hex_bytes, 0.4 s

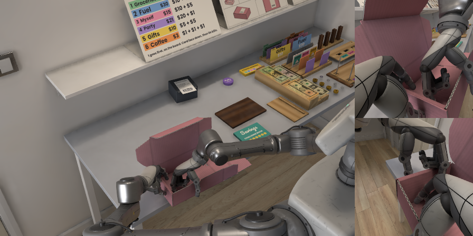R -3 1168 966, 6 90 -44, -95 18 26, 47, tips 11 6 133, 15 92 135, 7 47 80, -11 44 71. L -79 1139 989, 43 88 21, -9 28 -96, 29, tips 13 -18 135, 16 -80 136, 7 -47 80, -11 -44 71. Base. Camera 1198, -2 63 77, 100 3 0

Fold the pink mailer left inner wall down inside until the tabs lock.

83D83A80480080080080E80080080080B8337FD800800800800800800800800800800800800DE080A7DC7F1800800800800800800800800800800800800
